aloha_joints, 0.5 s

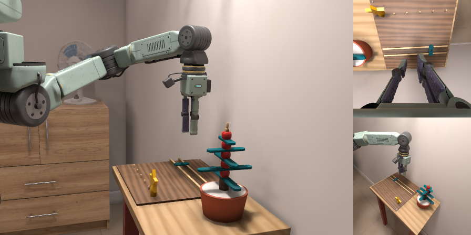R joints -52 105 74 107 70 100 120, 677 -31 149, 0 0 -100, -2 100 0, 25. Torso joints 583. Base. Camera 392 -959 353, 25 95 -18, 97 -25 3
[-0.913, 1.841, 1.295, 1.862, 1.225, 1.744, 2.101, 0.21, 0.583, 0.000, 0.000, 0.000]

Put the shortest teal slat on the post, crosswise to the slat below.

[-1.093, 1.758, 1.399, 1.949, 1.333, 1.655, 2.191, 0.21, 0.583, 0.000, 0.000, 0.000]
